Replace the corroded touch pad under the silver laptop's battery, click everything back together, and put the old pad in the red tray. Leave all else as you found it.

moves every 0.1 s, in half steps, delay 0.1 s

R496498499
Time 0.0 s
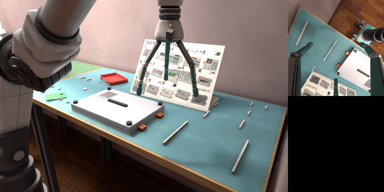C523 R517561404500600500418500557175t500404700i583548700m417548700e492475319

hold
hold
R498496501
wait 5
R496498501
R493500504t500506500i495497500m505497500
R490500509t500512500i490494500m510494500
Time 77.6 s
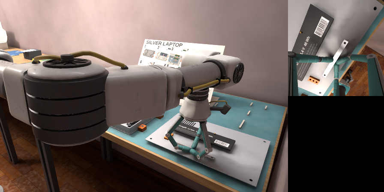C523 R535609378500600500439500420009t500484666i507505665m492506665e473530313

Rt500487501i518509502m484508502
R495496497t500493501
R495496497i503502500m497502500
R495494497
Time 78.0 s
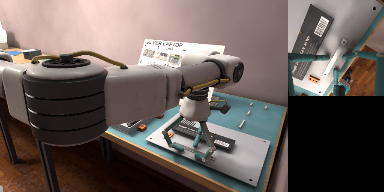C523 R534609378500600500439500420042t500472667i524514667m476513667e472530312

R495486497
R496476499
R498468499
R498468499
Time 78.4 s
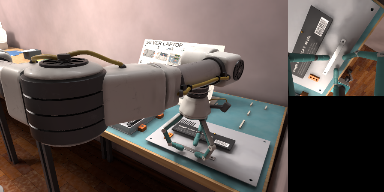C523 R534606377500600500439500420042t500472667i524514667m476514667e472529312

R498478499
hold
R496494501
hold
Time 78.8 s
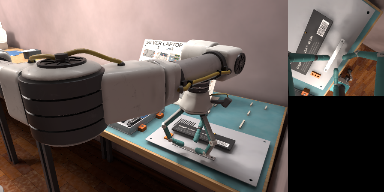C523 R534603377500600500439500420042t500472667i524514667m476514667e472529312

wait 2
R494486502t500497501i503501501m497502501
R489474507t500494514i507504516m492504516
R478454518500506500500t500490521i509505521m491505521
R461442533500514500500i506504517m494503517
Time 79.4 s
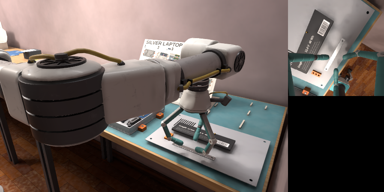C523 R533601378500600500439500420055t500467677i530517677m470517677e472529312

R440446555499530498500
R422460572497546497500
R407478588497560497500
R399488595497570497500
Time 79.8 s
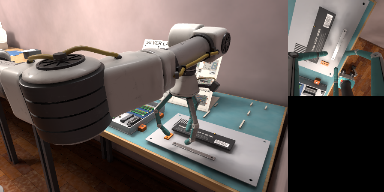C523 R523593388502600499425501434064t500462689i533520689m466519689e474529314

R395494598498574494500
R394496598500576494500
R394498598500578494500
R394498598500578494500
